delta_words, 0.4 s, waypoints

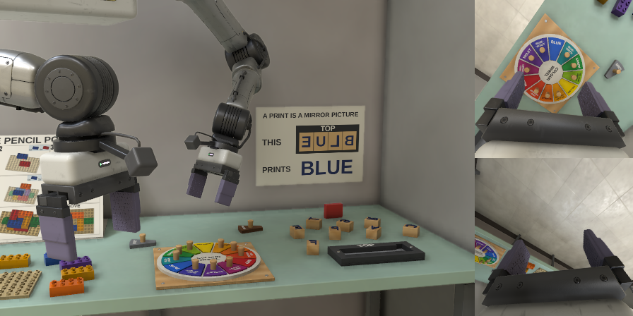R -169 180 586, 6 100 2, -50 5 -87, 94. L -65 252 1108, -29 92 -25, -65 0 76, 93. Base. Camera 413, 0 15 99, 100 1 0

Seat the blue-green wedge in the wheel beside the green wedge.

done
